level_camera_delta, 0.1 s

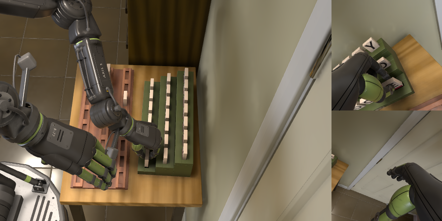R -115 746 368, 0 100 0, 99 0 -13, 96, tips 15 -12 123, 21 106 124, 4 106 125, -13 107 122, -28 104 102. L 16 1167 611, 4 100 0, -100 4 0, 1, tips 15 -35 124, 17 -55 126, 6 -45 63, -10 -43 56, -22 -42 51. Base. Camera 1235, 5 83 55, 100 -6 0

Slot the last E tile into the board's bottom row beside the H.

R500500500 L501504500500498499499t502490497i501510497m500501500r500500500l500500500 B500500500
